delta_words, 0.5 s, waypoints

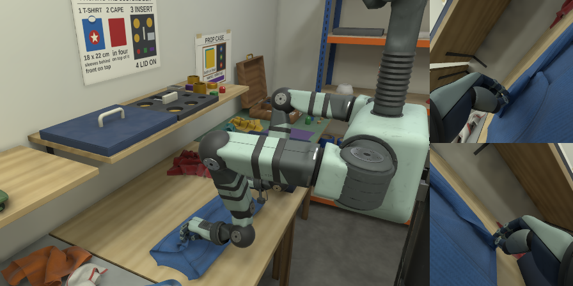R 58 664 1094, -51 82 27, -72 -58 39, 0, tips 14 40 102, 20 48 106, 4 45 105, -11 41 102. L -81 660 825, -50 82 28, 72 58 -39, 0, tips 14 -38 102, 18 -48 104, 3 -46 104, -10 -44 102. Base. Camera 693, 0 39 92, 100 0 0

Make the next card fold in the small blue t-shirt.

R left 2 down 1 away 1t502522487i497481491m501492496r500500500 L right 5 up 1 near 3 tipaway 0t501492497i499508497m500502499r500499500 B500500500
